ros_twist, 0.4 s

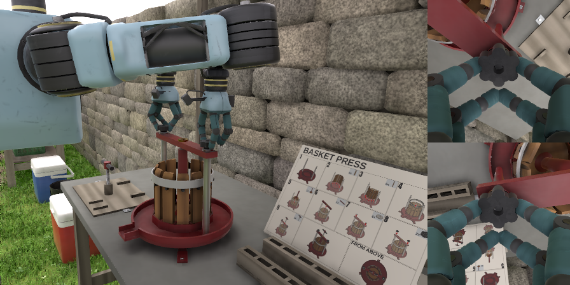R 443 -96 306, 0 0 -100, 15 99 0, 26, tips 18 -21 130, 19 21 131, -19 6 126, -19 -6 126. L 439 175 305, 0 0 -100, -64 76 0, 25, tips 19 20 129, 19 -21 130, -19 -5 125, -19 5 125. Base. Camera -33 -768 493, 56 80 -22, 82 -57 3

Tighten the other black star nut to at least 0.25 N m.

right_twist: {linear: {x: 0.000, y: 0.000, z: 0.000}, angular: {x: 0.00, y: 0.00, z: 0.00}}
right_gripper: {position: 0.032}
right_thumb: {thumb_x: 0.000, thumb_y: -0.047, thumb_z: 0.009}
right_index: {index_x: 0.003, index_y: 0.067, index_z: 0.021}
right_middle: {middle_x: 0.000, middle_y: 0.020, middle_z: 0.007}
right_ring: {ring_x: 0.000, ring_y: -0.020, ring_z: 0.007}
left_twist: {linear: {x: 0.000, y: 0.000, z: 0.000}, angular: {x: 0.00, y: 0.00, z: 0.00}}
left_gripper: {position: 0.030}
left_thumb: {thumb_x: 0.002, thumb_y: 0.069, thumb_z: 0.030}
left_index: {index_x: -0.003, index_y: -0.106, index_z: 0.060}
left_middle: {middle_x: 0.000, middle_y: -0.059, middle_z: 0.035}
left_ring: {ring_x: 0.000, ring_y: 0.059, ring_z: 0.036}
cmd_vel: {linear: {x: 0.000, y: 0.000}, angular: {z: 0.000}}
